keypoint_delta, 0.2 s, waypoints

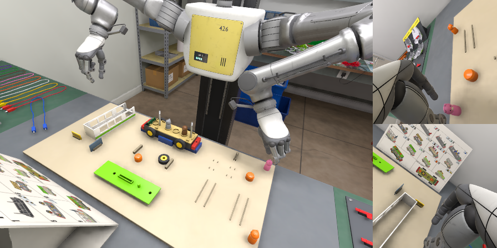R -323 320 707, 0 100 0, -47 0 -88, 14, tips 15 30 134, 16 72 135, 7 47 80, -11 43 71. L 297 430 438, 34 94 -1, -12 5 99, 16, tips 15 -28 134, 16 -74 136, 7 -47 80, -11 -44 71. Base. Camera 505, 4 59 80, 100 -6 0

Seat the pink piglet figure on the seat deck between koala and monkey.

R500500500498500495502500503t500500500i500499501m500500499r500500499 L500510500501500496499500504t500500500i500500500m500500500r500500499 B500500500
